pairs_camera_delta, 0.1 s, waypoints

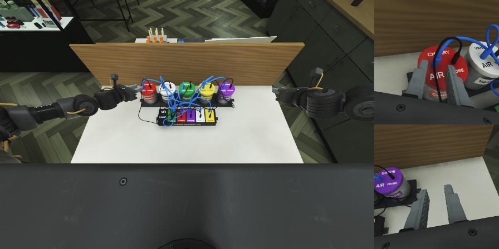R 420 -158 573, 0 -45 89, 100 -6 -3, 25. L -282 -213 717, 38 -50 78, 90 38 -20, 28. Base. Head 0 63. Camera 704, 0 -46 -89

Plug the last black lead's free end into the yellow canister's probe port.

R: position x=+0 y=+0 z=+0 | L: position x=+8 y=-9 z=+15 rotation rx=-0.1 ry=+0.1 rz=-0.4 | base forward=+0 left=+0 turn_left=+0.0 | head pan=-0.7 tilt=-0.5
